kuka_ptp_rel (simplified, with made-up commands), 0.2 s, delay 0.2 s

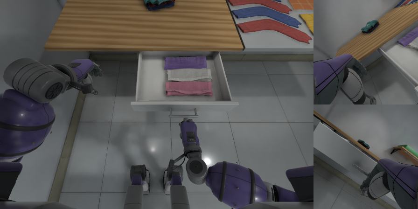R joints 19 41 -67 109 -68 -65 104, 314 -120 664, 50 0 -87, 87 0 50, 0, tips 14 40 124, 21 49 125, 4 49 125, -13 51 122. L joints 25 40 -8 139 21 -85 34, 423 224 862, 9 0 -100, -100 1 -9, 60, tips 15 -9 125, 21 -84 125, 4 -84 125, -12 -85 122. Torso joints 406. Base. Head 0 66. Camera 155 0 1262, 41 0 -91, 0 -100 0

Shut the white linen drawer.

R: PTP_REL {A1 0.58, A2 -0.19, A3 0.41, A4 -0.22, A5 0.74, A6 0.54, A7 -0.39}
R: GRIP(0.3)
R: SET_index({index_x 1.0, index_y -0.1, index_z 0.2})
L: GRIP(60.7)
